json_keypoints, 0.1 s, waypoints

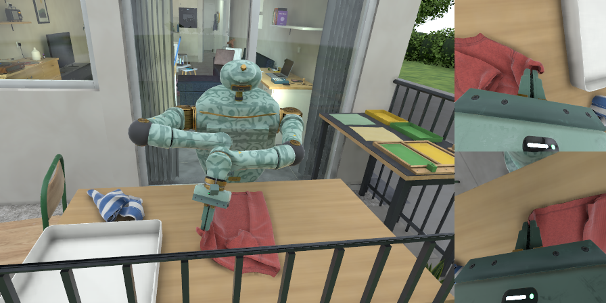R 341 -80 829, -9 -2 -100, -1 100 -2, 3. L 630 -128 869, 38 -20 -90, -31 -95 8, 3. Base. Camera 1322 -114 1461, -90 6 -43, 4 100 4
{"right": {"points": [351.8, -77.5, 948.4, 340.9, -92.1, 829.3, 340.8, -68.8, 828.7]}, "left": {"points": [583.8, -104.3, 977.6, 626.3, -139.0, 870.2, 633.4, -117.0, 868.4]}, "base": [0.0, 0.0, 0.000]}

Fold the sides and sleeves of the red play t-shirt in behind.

{"right": {"points": [351.4, -51.7, 957.1, 340.6, -72.8, 839.0, 340.3, -52.2, 837.2]}, "left": {"points": [592.5, -62.0, 1003.2, 629.6, -97.6, 894.3, 633.6, -78.3, 891.2]}, "base": [-0.2, -0.5, -0.001]}
